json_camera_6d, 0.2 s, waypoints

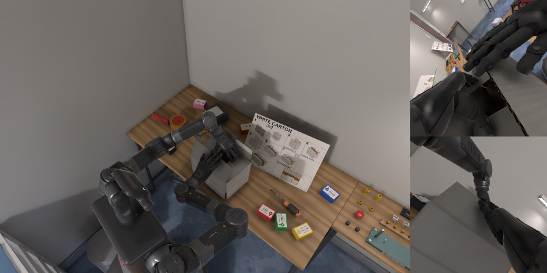R 24 160 1514, 50 -2 86, 41 -87 -26, 31, tips 56 104 74, 27 145 95, 4 154 101, -17 146 96, -40 124 83. L 104 92 1561, 11 56 82, -69 -55 47, 96, tips 14 17 120, 21 -105 124, 5 -107 125, -13 -106 121, -28 -103 103. Base. Camera 2273, -3 -62 -78
{"right": {"position": [0.024, 0.160, 1.514], "rotation": [-0.758, -0.490, 0.430, 0.413, -0.871, -0.265], "gripper": 0.031, "thumb": [0.056, 0.104, 0.074], "index": [0.027, 0.145, 0.095], "middle": [0.004, 0.154, 0.101], "ring": [-0.017, 0.146, 0.096], "little": [-0.040, 0.124, 0.083]}, "left": {"position": [0.104, 0.092, 1.561], "rotation": [-0.716, 0.618, -0.324, -0.689, -0.551, 0.471], "gripper": 0.096, "thumb": [0.014, 0.017, 0.120], "index": [0.021, -0.105, 0.124], "middle": [0.005, -0.107, 0.125], "ring": [-0.013, -0.106, 0.121], "little": [-0.028, -0.103, 0.103]}, "base": [0.000, 0.000, 0.000]}

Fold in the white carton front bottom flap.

{"right": {"position": [0.025, 0.163, 1.518], "rotation": [-0.761, -0.491, 0.425, 0.424, -0.871, -0.248], "gripper": 0.029, "thumb": [0.056, 0.104, 0.074], "index": [0.027, 0.142, 0.099], "middle": [0.004, 0.153, 0.103], "ring": [-0.018, 0.142, 0.101], "little": [-0.039, 0.119, 0.088]}, "left": {"position": [0.102, 0.071, 1.546], "rotation": [-0.716, 0.616, -0.327, -0.690, -0.554, 0.465], "gripper": 0.090, "thumb": [0.016, 0.003, 0.123], "index": [0.021, -0.097, 0.125], "middle": [0.004, -0.098, 0.125], "ring": [-0.013, -0.097, 0.121], "little": [-0.028, -0.096, 0.107]}, "base": [0.000, 0.000, 0.001]}
